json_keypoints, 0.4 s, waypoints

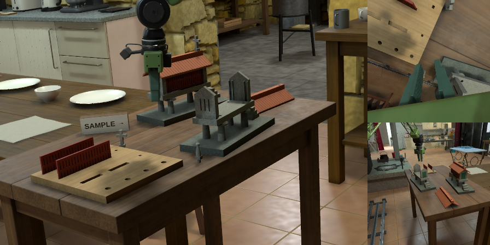R 964 219 149, 6 1 -100, 12 -99 0, 25. Base. Camera 641 1798 548, 15 -95 -28, -99 -13 -8
{"arm": {"points": [956.7, 218.4, 269.2, 961.2, 241.8, 149.4, 966.6, 196.7, 149.4]}, "base": [0.0, 0.0, 0.000]}

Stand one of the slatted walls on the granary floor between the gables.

{"arm": {"points": [1052.9, 267.1, 234.8, 1047.4, 291.2, 115.2, 1071.9, 252.9, 115.0]}, "base": [0.1, 0.1, 0.000]}
